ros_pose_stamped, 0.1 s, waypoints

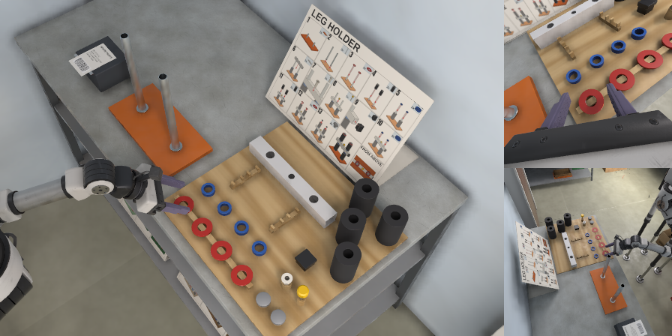R 671 65 838, 65 -36 -67, -48 -88 1, 66. Camera 324 -583 2039, 37 41 -83, 74 -67 0
pose: {position: {x: 0.6712, y: 0.0654, z: 0.8375}, orientation: {x: 0.885, y: -0.226, z: 0.394, w: 0.105}}
gripper: {position: 0.0656}

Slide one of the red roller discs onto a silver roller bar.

pose: {position: {x: 0.6712, y: 0.0654, z: 0.8175}, orientation: {x: 0.885, y: -0.227, z: 0.393, w: 0.105}}
